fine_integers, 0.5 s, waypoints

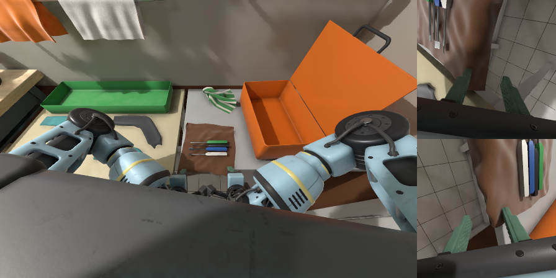R 360 -45 773, 67 11 -73, 72 14 68, 52. L 323 131 770, 65 11 -75, -74 -13 -66, 49. Base. Head 9 57. Camera 177 11 1309, 53 9 -84, 16 -99 0
35969,-4485,77333,16341,19615,7592,5161,32341,13070,76969,-19373,16204,-6082,4950,0,0,0,1622,9990

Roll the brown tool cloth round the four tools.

36768,-4424,78110,16465,19826,7352,2240,33440,13249,78132,-19437,16295,-5933,2221,46,-11,-3,1611,9990
